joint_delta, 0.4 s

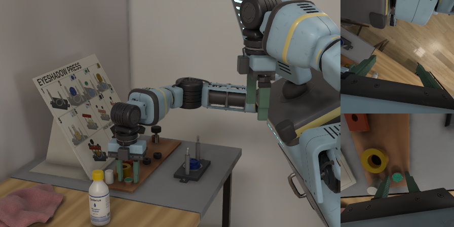R joints 123 23 -92 76 93 -90 -22, 595 -128 29, 0 0 -100, -96 26 0, 40. L joints 18 134 65 110 -30 107 -119, 284 231 370, 0 0 -100, 0 100 0, 110. Torso joints 371. Base. Camera 519 1249 693, -4 -95 -31, -100 4 -1

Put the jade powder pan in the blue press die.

R500500500500500500500498 B500500500
